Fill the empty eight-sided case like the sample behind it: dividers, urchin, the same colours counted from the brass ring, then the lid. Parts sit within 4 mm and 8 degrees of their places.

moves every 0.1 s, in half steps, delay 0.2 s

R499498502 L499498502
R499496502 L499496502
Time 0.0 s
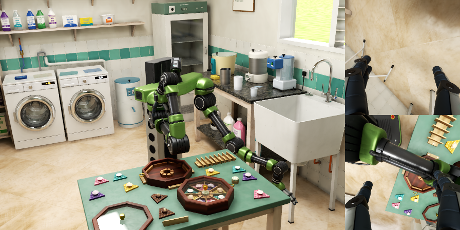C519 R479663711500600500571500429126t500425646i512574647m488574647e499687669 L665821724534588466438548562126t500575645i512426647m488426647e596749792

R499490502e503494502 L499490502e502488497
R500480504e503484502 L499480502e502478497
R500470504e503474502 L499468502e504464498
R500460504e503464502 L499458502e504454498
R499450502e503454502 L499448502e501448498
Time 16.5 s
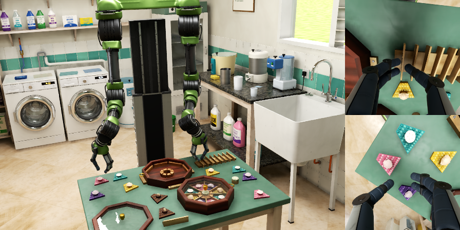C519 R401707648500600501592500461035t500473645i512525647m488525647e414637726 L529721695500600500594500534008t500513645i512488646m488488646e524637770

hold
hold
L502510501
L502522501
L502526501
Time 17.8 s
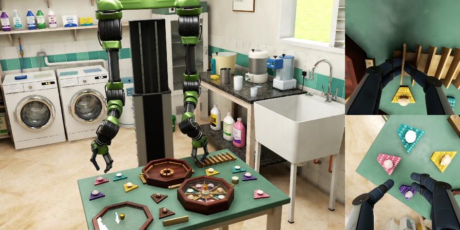C519 R401707648500600501592500461035t500473645i512525647m488525647e414637726 L530725694500600500594500534002t500511646i512492647m488492647e524637768

L501496503
L501480503i500510495m500510495
L497458501t500488494
L485436494500508500500
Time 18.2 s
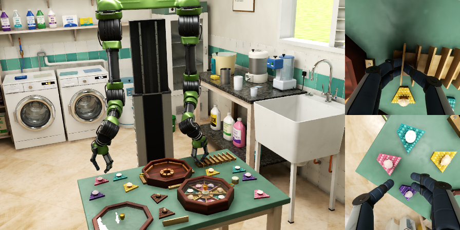C519 R401707648500600501592500461035t500473645i512525647m488525647e414637726 L530725694500600500594500534000t500508644i512492646m488492646e524637768

L466426480500520500500
L435442460500538500500
L408468444500552500500
L389488432500562500500
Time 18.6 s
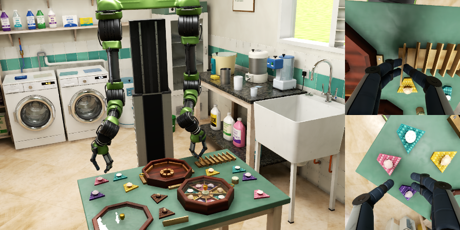C519 R401707648500600501592500461035t500473645i512525647m488525647e414637726 L526715693500600500596500528000t500508644i512492646m488492646e524637770

L381496430500564500500
L382496428500566500500
L381498430499566502500
L384496429499566502500
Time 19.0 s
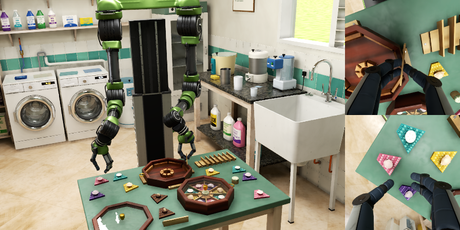C519 R401707648500600501592500461035t500473645i512525647m488525647e414637726 L508713681500600500600500493000t500508644i512492646m488492646e524638761

L384496429499566502500
L385496430499566502500
L389498432499564502500
L402500442499554502500
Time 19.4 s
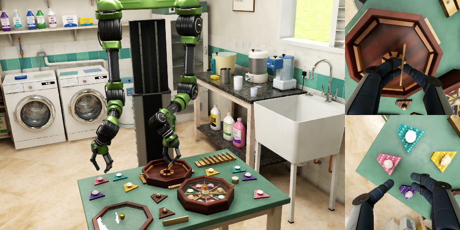C519 R401707648500600501592500461035t500473645i512525647m488525647e414637726 L488712668500600500589500455000t500508644i512492646m488492646e517637749

L421504453499544502500
L450510471499528502500
L476514486499516502500
L493514496
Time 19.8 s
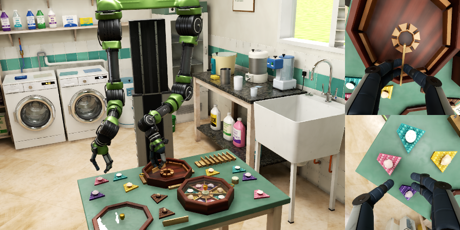C519 R401707648500600501592500461035t500473645i512525647m488525647e414637726 L471713658500600500571500429000t500508644i512492646m488492646e509635739

L499510502
hold
L501502503
hold
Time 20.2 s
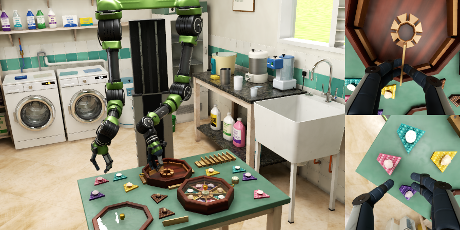C519 R401707648500600501592500461035t500473645i512525647m488525647e414637726 L469715657500600500567500426000t500508644i512492646m488492646e507634736

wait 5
L502496504
hold
hold
hold
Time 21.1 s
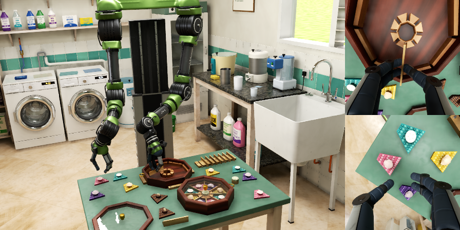C519 R401707648500600501592500461035t500473645i512525647m488525647e414637726 L469715657500600500568500426000t500508644i512492646m488492646e507634736

L503500499
L502502497
L502508497
L500514500
L500518500
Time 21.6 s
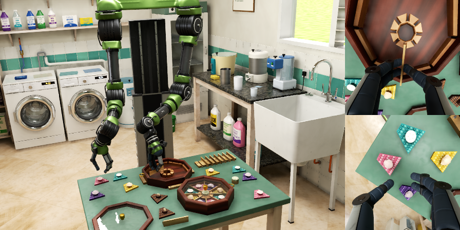C519 R401707648500600501592500461035t500473645i512525647m488525647e414637726 L470715657500600500568500426000t500508644i512492646m488492646e507634736

L499522502
L500524500
L502530501
L500532500
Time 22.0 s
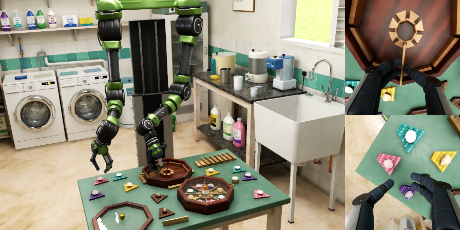C519 R401707648500600501592500461035t500473645i512525647m488525647e414637726 L469718656500600500567500426000t500508644i512492646m488492646e506634735

L502532501
L502522501
hold
hold
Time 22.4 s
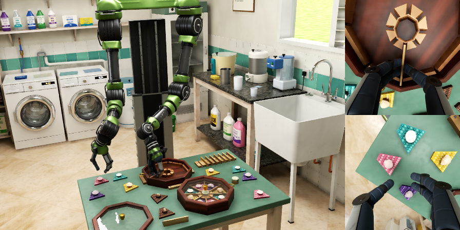C519 R401707648500600501592500461035t500473645i512525647m488525647e414637726 L469724656500600500567500426000t500508644i512492646m488492646e504633733

hold
Lt500492497i500508497m500508497
Lt500497499i500503499m500503499
Lt500501500i500499500m500499500
Lt500502500i500498500m500498500
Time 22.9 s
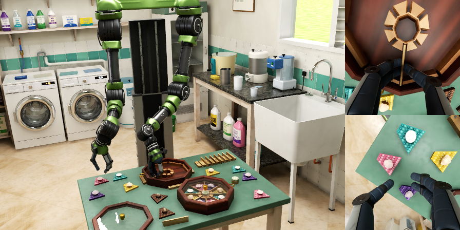C519 R401707648500600501592500461035t500473645i512525647m488525647e414637726 L469725656500600500568500426000t500508644i512492646m488492646e504632732

Lt500503500i500497500m500497500
Li500497500m500497500
Lt500502500i500497500m500497500
Lt500502500i500497500m500497500
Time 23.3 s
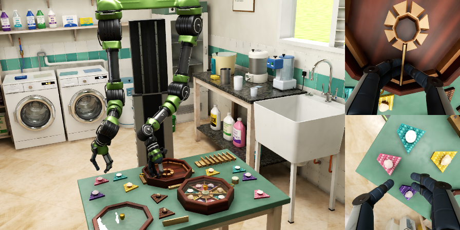C519 R401707648500600501592500461035t500473645i512525647m488525647e414637726 L469725656500600500568500426005t500511645i512490646m488490646e504632732

L501496503t500502500
L501480503t500502500
L504462505500498500500
L521448515500490500500t500497499i500503499m500503499
L544446528500478500500t500499500i500501500m500501500
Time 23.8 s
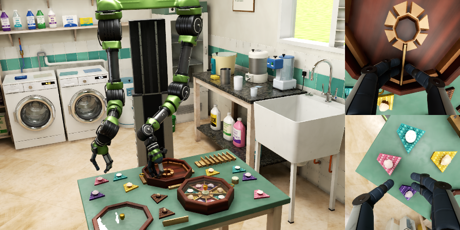C519 R401707648500600501592500461035t500473645i512525647m488525647e414637726 L469724656500600500568500426011t500514645i512486646m488486646e504633732

L573460545500464500500t500497499i500503499m500503499
L596478558500454500500t500492497i500507498m500507498
L610494569500446500500t500499500i500501500m500501500
L614500571500444500500t500496499i500503499m500503499
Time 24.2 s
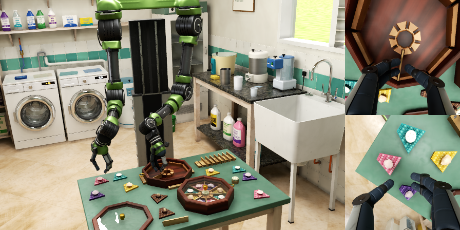C519 R401707648500600501592500461035t500473645i512525647m488525647e414637726 L475716659499600500575500434008t500513644i512488646m488488646e510635739

L614502571501442498500t500505503i500496502m500496502
L612500570501442498500t500505502
L612500570501442498500
L614500571501444498500
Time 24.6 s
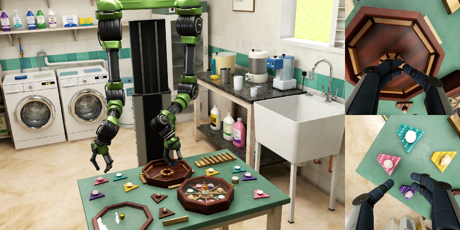C519 R401707648500600501592500461035t500473645i512525647m488525647e414637726 L492715670499600500590501457000t500509643i512491645m488491645e519637751

L614500571501444498500
L614500571501444498500
L608502568500444500500
L603504565500448500500
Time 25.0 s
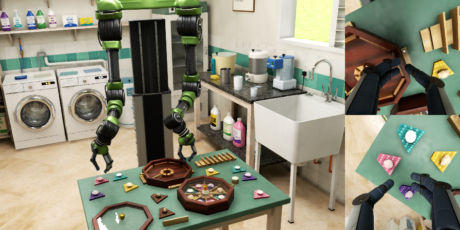C519 R401707648500600501592500461035t500473645i512525647m488525647e414637726 L513715683499600500600501494009t500514645i512488647m488488647e524638763

L586510555501456498500
L567514544499466497500
L540520526499480497500
L520520514499490497500
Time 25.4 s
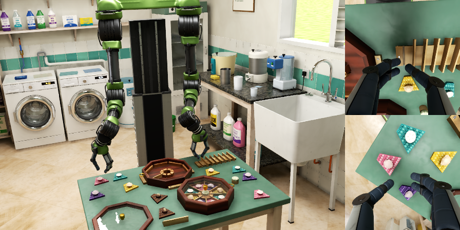C519 R401707648500600501592500461035t500473645i512525647m488525647e414637726 L531716694499600500597501525009t500514645i512488647m488488647e524637772

L506516506
L501510503
L500506500500500500500
hold
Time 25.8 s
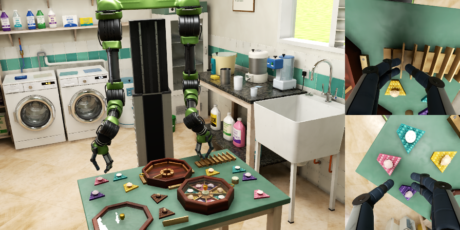C519 R401707648500600501592500461035t500473645i512525647m488525647e414637726 L536720697500600500594500534009t500514645i512488647m488488647e523636773

hold
hold
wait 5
L497512501
L496524500
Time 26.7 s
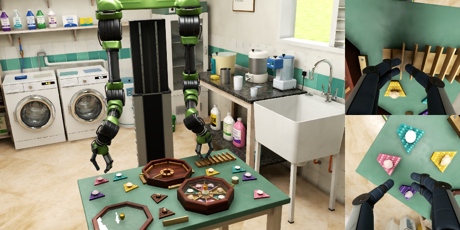C519 R401707648500600501592500461035t500473645i512525647m488525647e414637726 L536720697500600500594500534009t500514645i512488647m488488647e523636773

L496528500
L499524502t500496500i500505500m500505500
L501516503t500495500
Li500506500m500506500
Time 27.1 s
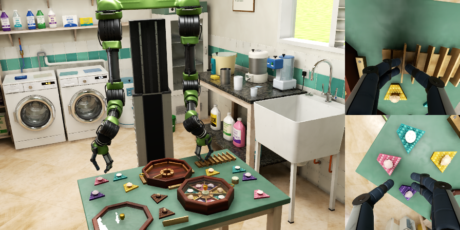C519 R401707648500600501592500461035t500473645i512525647m488525647e414637726 L536724697500600500594500534009t500514645i512488647m488488647e523637771

Lt500495500i500505500m500505500
Lt500495498i500504498m500504498
Lt500490495i500508496m500508496
L501498503t500486492i500511494m500511494
